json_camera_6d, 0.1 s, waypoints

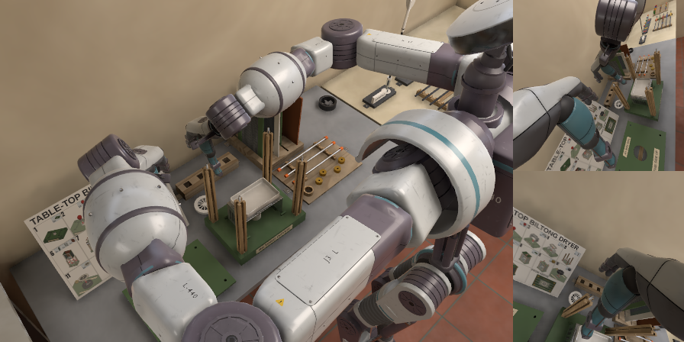R -149 -43 1264, 2 66 75, -59 -60 54, 119, tips 21 -13 152, 30 129 154, 5 129 155. L -238 45 1044, 1 66 75, -6 75 -66, 119, tips 22 14 152, 30 -130 154, 6 -130 154. Base. Camera 1241, 0 -66 -75
{"right": {"position": [-0.149, -0.043, 1.264], "rotation": [-0.809, 0.452, -0.376, -0.588, -0.604, 0.538], "gripper": 0.119, "thumb": [0.021, -0.013, 0.152], "index": [0.030, 0.129, 0.154], "middle": [0.005, 0.129, 0.155]}, "left": {"position": [-0.238, 0.045, 1.044], "rotation": [0.998, 0.042, -0.046, -0.062, 0.752, -0.656], "gripper": 0.119, "thumb": [0.022, 0.014, 0.152], "index": [0.030, -0.130, 0.154], "middle": [0.006, -0.130, 0.154]}, "base": [0.000, 0.000, 0.000]}

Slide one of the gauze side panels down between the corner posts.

{"right": {"position": [-0.144, -0.057, 1.263], "rotation": [-0.804, 0.456, -0.382, -0.595, -0.600, 0.535], "gripper": 0.101, "thumb": [0.021, 0.001, 0.153], "index": [0.030, 0.119, 0.155], "middle": [0.005, 0.119, 0.155]}, "left": {"position": [-0.238, 0.044, 1.043], "rotation": [0.998, 0.041, -0.044, -0.060, 0.752, -0.656], "gripper": 0.119, "thumb": [0.022, 0.014, 0.152], "index": [0.030, -0.130, 0.154], "middle": [0.006, -0.130, 0.154]}, "base": [0.000, 0.000, 0.000]}
